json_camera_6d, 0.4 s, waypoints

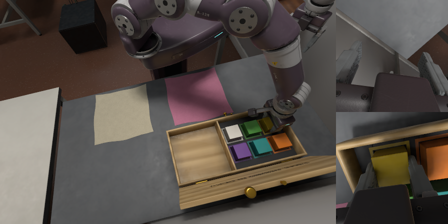R 402 43 655, 27 41 87, 21 86 -47, 50. L 488 -274 650, 10 46 88, -66 -63 41, 94. Base. Camera 1475, -10 -46 -88
{"right": {"position": [0.402, 0.043, 0.655], "rotation": [0.941, -0.306, -0.146, 0.207, 0.859, -0.468], "gripper": 0.050}, "left": {"position": [0.488, -0.274, 0.650], "rotation": [-0.743, 0.626, -0.236, -0.661, -0.632, 0.405], "gripper": 0.094}, "base": [0.000, 0.000, 0.000]}

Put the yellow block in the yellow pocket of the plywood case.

{"right": {"position": [0.401, 0.038, 0.645], "rotation": [0.941, -0.305, -0.145, 0.207, 0.859, -0.468], "gripper": 0.066}, "left": {"position": [0.487, -0.273, 0.650], "rotation": [-0.743, 0.627, -0.235, -0.661, -0.632, 0.405], "gripper": 0.094}, "base": [0.000, 0.000, 0.000]}
